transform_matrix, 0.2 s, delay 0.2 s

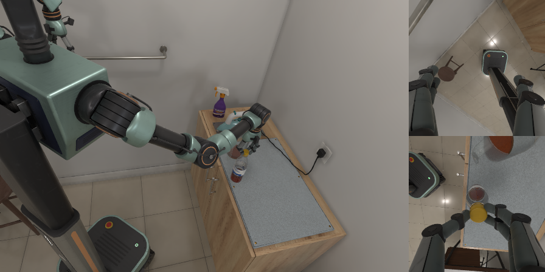R 560 -498 219, 0 0 -100, 82 -57 0, 21, tips 0 -18 144, 12 20 146, -12 19 146. L 314 326 509, 0 0 -100, 0 -100 0, 126, tips 0 75 145, 12 -74 147, -12 -74 147. Camera -256 -635 1055, 65 29 -70, 51 -85 12
right matrix: 0.574 0.819 0.001 0.560 0.819 -0.574 0.002 -0.498 0.002 -0.001 -1.000 0.219; gripper: 0.021; thumb: 0.000 -0.018 0.144; index: 0.012 0.020 0.146; middle: -0.012 0.019 0.146
left matrix: 1.000 0.000 -0.001 0.314 0.000 -1.000 0.000 0.326 -0.001 0.000 -1.000 0.509; gripper: 0.126; thumb: 0.000 0.075 0.145; index: 0.012 -0.074 0.147; middle: -0.012 -0.074 0.147

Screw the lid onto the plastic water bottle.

right matrix: 0.802 0.597 -0.003 0.560 0.597 -0.802 0.003 -0.496 -0.001 -0.004 -1.000 0.212; gripper: 0.006; thumb: 0.000 0.010 0.130; index: 0.012 -0.006 0.136; middle: -0.012 -0.003 0.137
left matrix: 1.000 0.000 -0.001 0.314 0.000 -1.000 0.000 0.327 -0.001 0.000 -1.000 0.509
